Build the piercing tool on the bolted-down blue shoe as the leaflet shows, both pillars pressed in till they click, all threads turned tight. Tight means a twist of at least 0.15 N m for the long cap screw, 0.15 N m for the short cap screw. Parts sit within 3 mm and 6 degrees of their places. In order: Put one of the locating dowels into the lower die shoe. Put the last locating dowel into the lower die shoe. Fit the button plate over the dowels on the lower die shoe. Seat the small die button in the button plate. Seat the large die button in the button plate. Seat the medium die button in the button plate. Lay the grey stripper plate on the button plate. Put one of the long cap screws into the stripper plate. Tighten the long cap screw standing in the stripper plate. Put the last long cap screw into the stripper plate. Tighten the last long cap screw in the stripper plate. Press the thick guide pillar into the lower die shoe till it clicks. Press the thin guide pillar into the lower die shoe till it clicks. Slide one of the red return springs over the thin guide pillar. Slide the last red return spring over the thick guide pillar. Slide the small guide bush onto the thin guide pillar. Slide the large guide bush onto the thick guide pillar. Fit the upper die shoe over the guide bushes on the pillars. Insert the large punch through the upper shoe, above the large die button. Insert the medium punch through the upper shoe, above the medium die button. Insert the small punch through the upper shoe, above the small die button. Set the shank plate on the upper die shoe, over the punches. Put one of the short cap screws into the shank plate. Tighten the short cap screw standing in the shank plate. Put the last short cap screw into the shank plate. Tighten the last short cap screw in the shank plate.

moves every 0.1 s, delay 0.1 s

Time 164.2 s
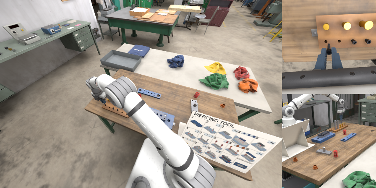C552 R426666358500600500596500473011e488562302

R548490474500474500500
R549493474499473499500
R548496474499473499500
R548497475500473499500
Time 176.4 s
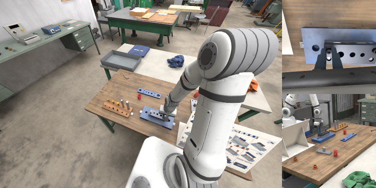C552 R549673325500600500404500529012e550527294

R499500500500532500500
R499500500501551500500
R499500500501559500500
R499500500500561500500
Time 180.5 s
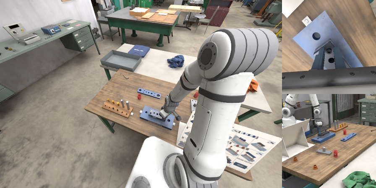C552 R549673325500600500432500426021e550527294

R500500500500444500500
R500500500500444500500
R500500500500444501500
R500500500500443501500
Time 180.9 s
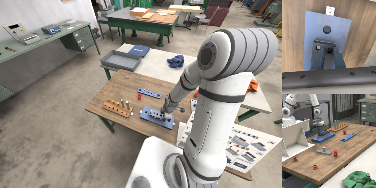C552 R549673326500600500509500400021e550527294

R500500500500443501500
R500500500500444500500
R500499500500444500500
R500499500500444500500
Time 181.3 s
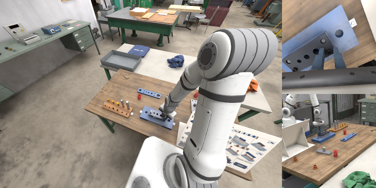C552 R549673326500600500580500440021e550527294

R500500500500444501500
R500500500500444501500
R500500500500444500500
R500500499500443500500
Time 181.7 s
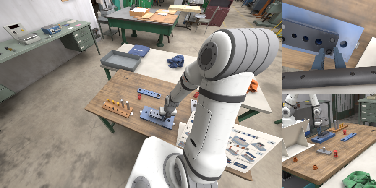C552 R549673326500600500598500518021e550527294

R500500499500443500500
R500500500500444500500
R500500500500444500500
R500500500500444501500
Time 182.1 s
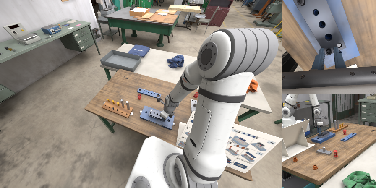C552 R549673325500600500553500585021e550527294

R500500500500444501500
R500499500500444500500
R500499500500444500500
R500500500500444500500
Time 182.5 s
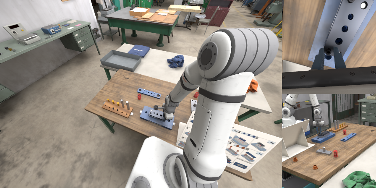C552 R549673325500600500473500596021e550527294

R500500500500444500500
R500500500500443501500
R500500500500443501500
R501500500500453500479
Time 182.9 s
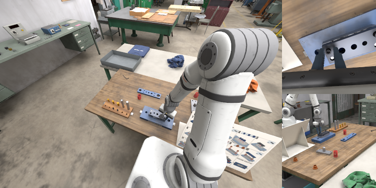C552 R549673325500600500410500544021e550527294

R500500500500474500500
hold
R500499500500499500500
hold
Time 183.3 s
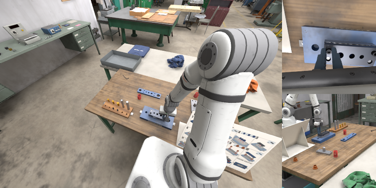C552 R549673325500600500403500522012e550527294

hold
R500499500500510500500
R500500500500532500500
R500500500500551500500
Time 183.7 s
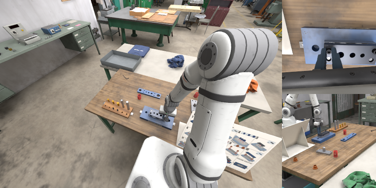C552 R549673325500600500409500542011e550527294

R499500500500559499500
R499500500500560499500
R499500501500560500500
R499500501500560500500
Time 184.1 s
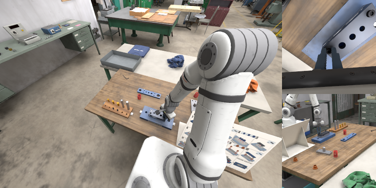C552 R549673325500600500474500597011e550527295

R499500501500560499500
R499500501500560499500
R499500501501559500500
R499500502501559500500
